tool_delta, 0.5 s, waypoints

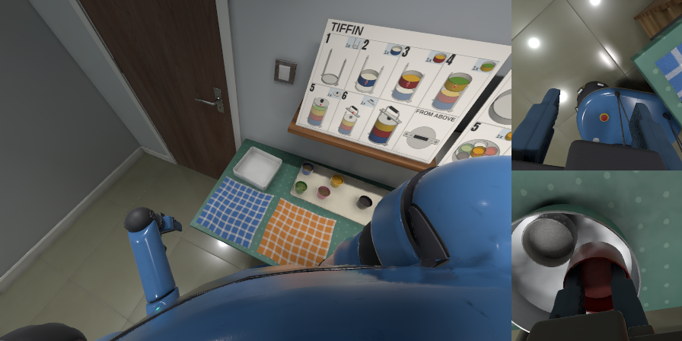R 532 752 45, 0 100 0, 91 0 -41, 28. L -348 748 211, -4 99 14, 96 0 28, 70. Base. Camera 853, 0 83 56, 100 0 0

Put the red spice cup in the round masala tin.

R498505508499500500503 L500500500 B500500500
